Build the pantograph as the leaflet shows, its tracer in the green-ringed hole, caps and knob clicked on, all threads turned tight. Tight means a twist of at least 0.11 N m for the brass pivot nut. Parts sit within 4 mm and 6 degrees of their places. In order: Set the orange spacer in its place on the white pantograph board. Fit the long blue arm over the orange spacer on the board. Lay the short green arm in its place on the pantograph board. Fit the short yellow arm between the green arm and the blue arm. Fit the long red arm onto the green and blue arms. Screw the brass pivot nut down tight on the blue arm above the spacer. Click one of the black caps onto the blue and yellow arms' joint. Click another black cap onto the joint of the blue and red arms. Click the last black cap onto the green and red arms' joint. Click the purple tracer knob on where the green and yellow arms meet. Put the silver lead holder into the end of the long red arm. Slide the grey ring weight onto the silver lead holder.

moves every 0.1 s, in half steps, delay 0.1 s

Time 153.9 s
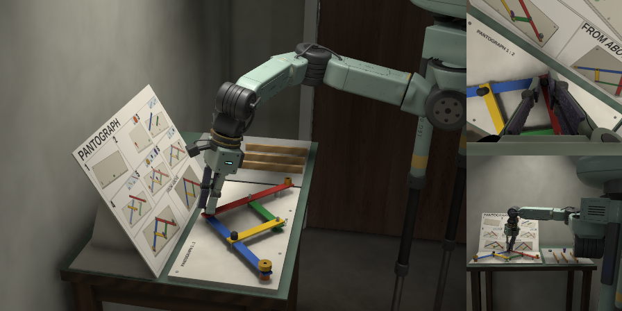C525 R484660535475596491465500594014e547603617

R498518501
R501506502
R501498502
R501492502
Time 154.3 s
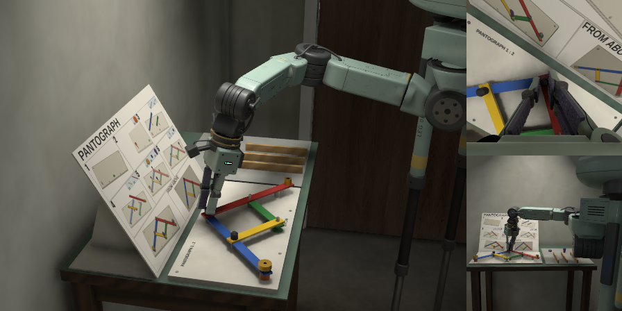C525 R484661535476597491465500594014e547603617

hold
R500494500
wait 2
R500502500
R497506499
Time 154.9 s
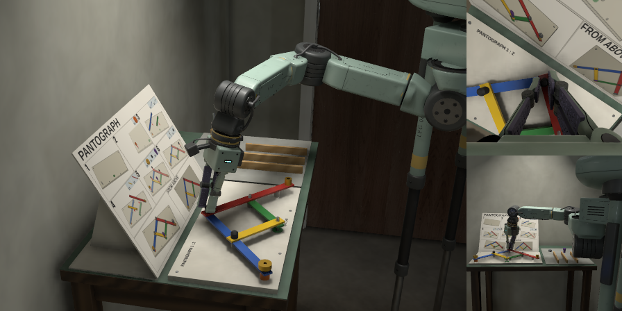C525 R484660536476597491465500594014e547603617

hold
hold
R500500500
hold
R500502500500500500512
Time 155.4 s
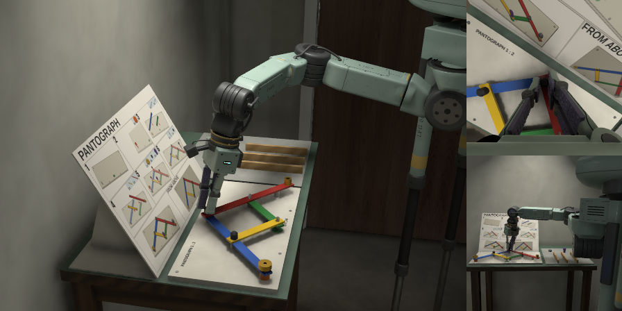C525 R484660535477597491465500594014e547603617

hold
hold
hold
hold
